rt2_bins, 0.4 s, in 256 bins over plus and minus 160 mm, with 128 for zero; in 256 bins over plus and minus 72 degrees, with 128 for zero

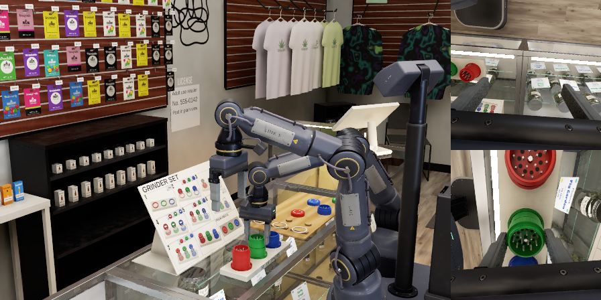R 408 152 76, 0 0 -100, 99 15 0, 55. L 308 472 323, 0 0 -100, 0 100 0, 110. Base. Camera -368 1510 748, 54 -81 -23, -83 -55 0

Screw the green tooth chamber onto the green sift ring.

0 128 128 128 128 128 62 150 128 128 128 128 128 128 0 128 128 128
